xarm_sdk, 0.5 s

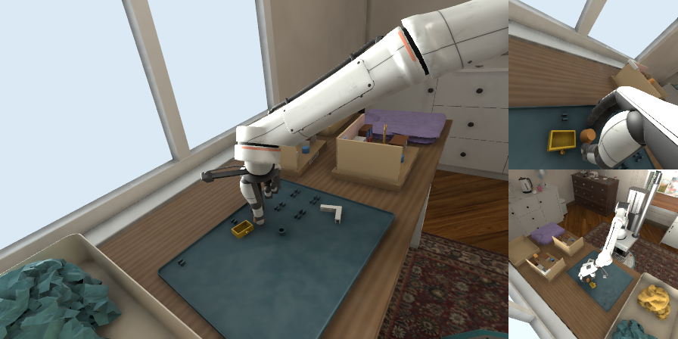R 749 99 31, -1 -1 -100, 71 -70 0, 39, tips 21 36 177, 33 96 178, 9 97 178, -14 57 94, -30 55 84. Base. Camera 337 532 486, 60 -65 -47, -78 -61 -14
arm.set_servo_cartesian([748.6, 99.0, 31.1, -179.8, 0.7, 45.3])
arm.set_gripper_position(244)
arm.move_thumb(20.8, 36.4, 176.8)
arm.move_index(33.2, 96.5, 177.7)
arm.move_middle(8.6, 97.2, 177.7)
arm.move_ring(-14.0, 56.6, 94.1)
arm.move_little(-30.4, 55.3, 84.2)
base.move(0.0, 0.0, 0.0)

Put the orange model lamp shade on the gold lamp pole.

arm.set_servo_cartesian([748.5, 99.4, 24.8, -179.9, 0.6, 45.2])
arm.set_gripper_position(192)
arm.move_thumb(21.7, 41.5, 176.7)
arm.move_index(33.2, 92.5, 177.7)
arm.move_middle(8.6, 93.2, 177.7)
arm.move_ring(-14.0, 56.7, 93.5)
arm.move_little(-29.8, 54.7, 83.5)
